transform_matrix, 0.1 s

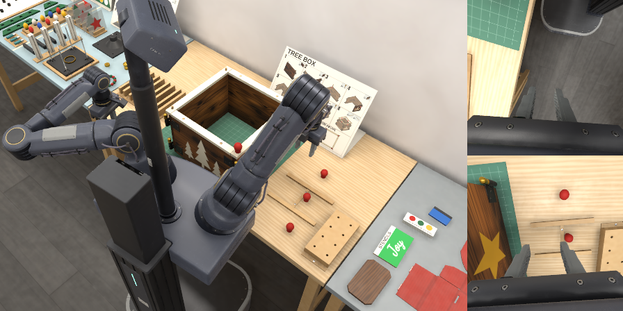R 433 -242 190, -1 0 -100, -12 -99 0, 49. L 152 426 163, 0 0 -100, -100 -8 0, 30. Base. Camera -523 -569 1313, 54 35 -77, 56 -83 1
right matrix: 0.992 -0.122 -0.006 0.433 -0.122 -0.992 0.003 -0.242 -0.006 -0.002 -1.000 0.190; gripper: 0.049
left matrix: 0.080 -0.997 0.000 0.152 -0.997 -0.080 -0.002 0.426 0.002 0.000 -1.000 0.163; gripper: 0.030
base: 0.000 0.000 0.000

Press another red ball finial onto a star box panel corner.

right matrix: 0.992 -0.123 0.002 0.469 -0.123 -0.992 0.001 -0.275 0.002 -0.001 -1.000 0.154
